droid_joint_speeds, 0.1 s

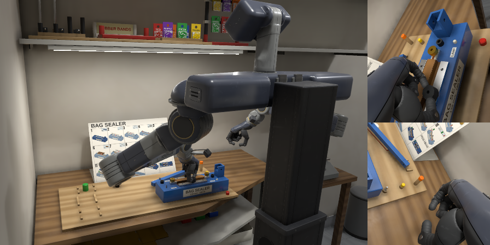R joints 80 73 -88 97 84 -57 -18, 485 -317 179, 1 0 -100, 85 53 1, 10, tips 17 30 107, 18 65 108, 7 44 74, -10 40 66, -22 39 60. L joints 35 53 -97 102 39 -57 23, 421 -20 84, 0 0 -100, -64 77 0, 10, tips 17 -30 106, 18 -63 108, 6 -45 62, -10 -43 56, -22 -42 50. Torso joints 648. Base. Camera -609 642 657, 83 -49 -25, -50 -86 3

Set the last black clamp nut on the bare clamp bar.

[0.00, 0.00, 0.00, 0.00, 0.00, 0.00, 0.00, 0.90, 0.000, 0.000, 0.000, 0.000, 0.000, 0.000, 0.000, 0.000, 0.000, 0.000, 0.000, 0.000, 0.000, 0.000, 0.000, 0.00, 0.00, 0.00, 0.00, 0.00, 0.00, 0.00, 0.87, -0.003, 0.082, 0.029, -0.012, -0.102, 0.039, 0.000, 0.000, 0.000, 0.000, 0.000, 0.000, 0.000, 0.000, 0.000, 0.000, 0.000, 0.000, 0.00]
